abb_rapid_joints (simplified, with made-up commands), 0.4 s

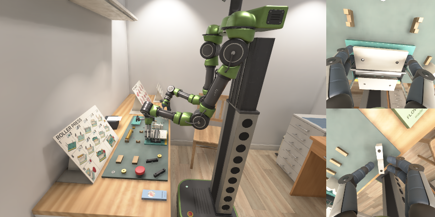R joints 35 -10 110 40 -91 102, 390 -348 910, 1 -1 -100, -68 -73 0, 28, tips 0 -23 145, 12 22 146, -12 22 146. L joints -20 11 86 38 -82 110, 503 -8 906, -1 0 -100, 0 -100 0, 116, tips 0 67 146, 12 -66 147, -12 -66 147. Torso joints 750. Base. Camera 378 1008 1510, 2 -93 -37, -100 -4 3
T_ROB_R: MoveAbsJ [34.5,-10.4,109.7,39.5,-91.4,101.9], v10, fine, tool0;
T_ROB_R: g_MoveTo 27.7;
T_ROB_R: Set_thumb [0.0,-22.7,145.4];
T_ROB_R: Set_index [11.5,22.2,146.2];
T_ROB_R: Set_middle [-11.5,21.8,146.2];
T_ROB_L: MoveAbsJ [-20.4,10.7,85.6,37.7,-82.3,110.0], v10, fine, tool0;
T_ROB_L: g_MoveTo 116.4;
T_ROB_L: Set_thumb [0.0,67.3,145.9];
T_ROB_L: Set_index [11.5,-66.2,147.1];
T_ROB_L: Set_middle [-11.5,-66.1,147.4];
Set_torso [749.6];
Set_base [0.0,0.0,0.0];

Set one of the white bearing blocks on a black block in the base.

T_ROB_R: MoveAbsJ [34.4,-10.5,107.7,39.5,-89.7,100.6], v40, fine, tool0;
T_ROB_R: g_MoveTo 19.3;
T_ROB_R: Set_thumb [0.0,-15.2,145.3];
T_ROB_R: Set_index [11.5,15.2,146.2];
T_ROB_R: Set_middle [-11.5,14.8,146.2];
T_ROB_L: MoveAbsJ [-19.5,10.7,96.5,37.4,-91.2,116.4], v150, fine, tool0;
T_ROB_L: g_MoveTo 112.0;
T_ROB_L: Set_thumb [0.0,61.8,145.3];
T_ROB_L: Set_index [11.5,-61.5,146.6];
T_ROB_L: Set_middle [-11.5,-62.4,146.8];
Set_base [0.0,0.1,0.0];
